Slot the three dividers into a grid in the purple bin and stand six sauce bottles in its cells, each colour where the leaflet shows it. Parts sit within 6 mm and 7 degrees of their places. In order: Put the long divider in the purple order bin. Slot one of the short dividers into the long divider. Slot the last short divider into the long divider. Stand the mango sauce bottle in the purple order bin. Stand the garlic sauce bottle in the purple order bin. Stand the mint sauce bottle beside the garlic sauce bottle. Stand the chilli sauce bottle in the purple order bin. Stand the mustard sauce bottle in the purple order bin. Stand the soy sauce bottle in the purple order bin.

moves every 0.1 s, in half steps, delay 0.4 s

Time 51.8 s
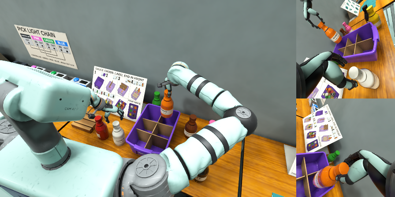C540 R522637420500600502488499599028t514516605i518558605m504556606e563597333 L451667403500600500406500467053t513493604i518427605m504427605e356607403

R499570497 L499512497t499497500i500505500m499504500
R498572495 Lt500496500i500505500m499504500
R495566496 L497498497i500505500m500504500
R497558497 Lt500496500i500505500m500504500
R499546497 Lt500501500i500500499m500504500
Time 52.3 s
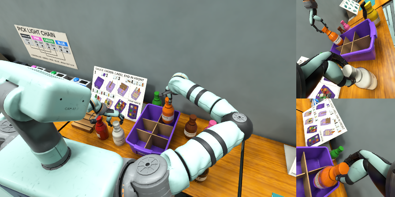C540 R523653422500600501488499599028t514516605i518558605m504556606e564605334 L451675402500600500406500467039t513486604i518435605m504434605e357612403

R497530497 Lt500501500i500501500m500499500
R497516497 Lt501489498i500508498m500502499
R497510497 Lt502478495i499515497m500506498
R497504497t501531490
Lt502479494i499515496m500507498
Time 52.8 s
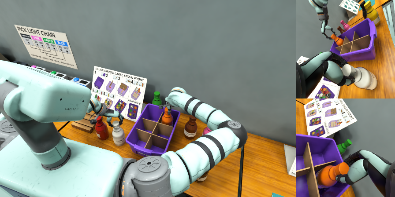C540 R523671422500600501488499599028t514516605i518558605m504556606e563615335 L451675402500600500406500467033t513484604i518438605m503439605e357613403

Lt502479494i500516496
hold
Lt502478493i499517495m501507498
R499500497t500516496i499489497m500494498 L499490497m501508498
R499498497t501500500i500499500m500499500 L499480497t502477493
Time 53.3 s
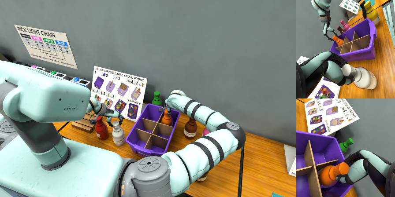C540 R523674422500600502488498599028t513516605i518558605m504556606e563617335 L451675402500600500406500467030t513481604i518439605m503439604e357613403

R500496496t500499500i500501500m500501500 L506460500t502475492i499519495
Rt500499500i500502500m500502500 L517440507500502500500t503472490i499520493m500509497
Rt500499500i500502500m500502500 L528420511502504501500i499520494
Rt500498500i500502500m500503500 L537406515502506501500e530432505
R499492497t500494499i500508499m500510499 L540402518500508500500m501509497
R499482497t499491499i500512499m500514499 L539400520501510498500
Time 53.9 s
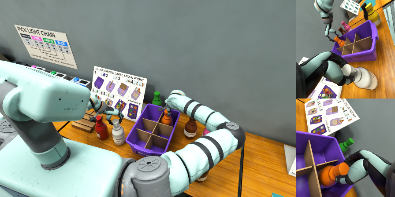C540 R523674422500600502488499599032t514513605i518560606m504557606e563617335 L452670402500600500406500467030t513482604i518440605m503440605e357610403

R505472498t499492500i500512500m500514500 L545408522501510498500
R520458497500502500500 L557418529501508498500
R540450497498508499500m500504500 L571438537503508499500
R562448496498514499500 L583466541502508501500
R576450498498516499500 L589486546500508500500
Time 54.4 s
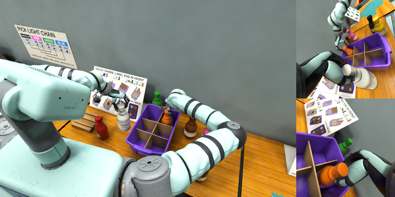C540 R523672422500600502488498599049t513507604i518569605m504569605e563616334 L462646408500600501403501474029t513481604i517440605m503440605e365594404

R581450498500516500500t500501500 L591494547503508499500
R571454496500516500500 L584496544503508497500
R555460496498514499500 L573496538503506497500
R538470498498508499500 L555496530503504499500
R525478497500506500500 L537496521503502499500
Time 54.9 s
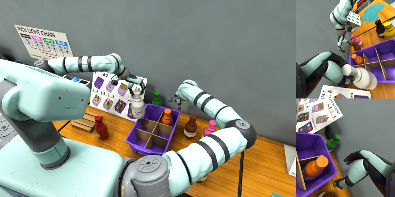C540 R539659422500600500498500600059t512503605i518575606m504575605e566609330 L484636420500600500402500483029t513481604i517440605m503440605e386592407

R514484497 L521496513t501472490
R505488498 L509496506
L501494503
L498494499
hold
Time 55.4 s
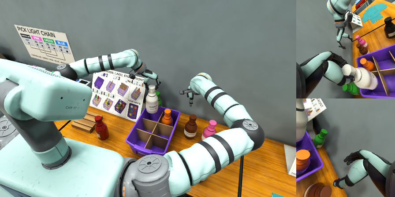C540 R552651421500600500508500600058t512504605i518575606m504575605e568605326 L502636429500600501401500488029t513481604i517440605m503440605e408597405

hold
hold
hold
L493492497
R494496498
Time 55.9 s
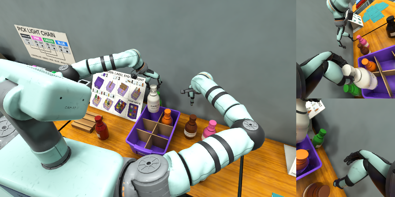C540 R553651422500600500508500600058t512504605i518575606m504575605e568604326 L503636430500600501401500487029t512481604i517440605m503440605e410598404

hold
hold
hold
L497504497
L495516496
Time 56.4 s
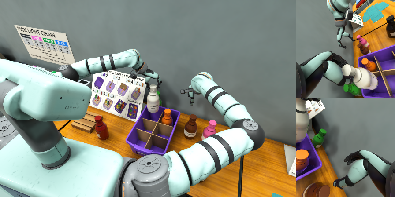C540 R553651422500600500508500600058t512504605i518575606m504575605e568604326 L502636430500600501401501487029t512481604i517440605m503440605e410597404

L493534495
L493552495
L493564495t504472490
L495568496
L496570499
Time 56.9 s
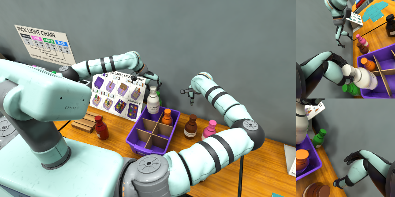C540 R553651421500600500508500600058t512504605i518575606m504575605e568604326 L502640430500600502401501487029t512481604i517440605m503440605e409599404

L496570499e505542498
Re499496504 L497564497e508538497
L495554496e506534496
L495534496e506524496
L495522496e508518497
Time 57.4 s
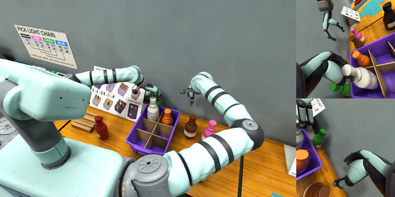C540 R553651422500600500508500600058t512504605i518575606m504575605e568604326 L502660430500600501401500487029t513481604i517440605m503440605e409610405

L496512499e506512496
L497508497e505510498
Le507508498
hold
hold
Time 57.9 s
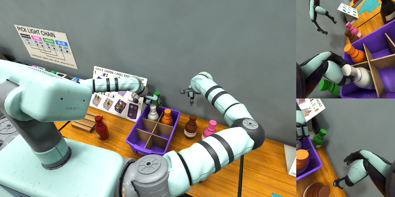C540 R552651422500600500508500600058t512504605i518575606m504575605e568604326 L502673429500600501401500487029t513481604i517440605m503440605e409618405

hold
L496500499t501479494i500516496m500507498
R496496499 L496498499t500493499i500505499m500502500
R489498506 Lt500501500i500499500m500499500
R478504517 Lt500501500i499498500
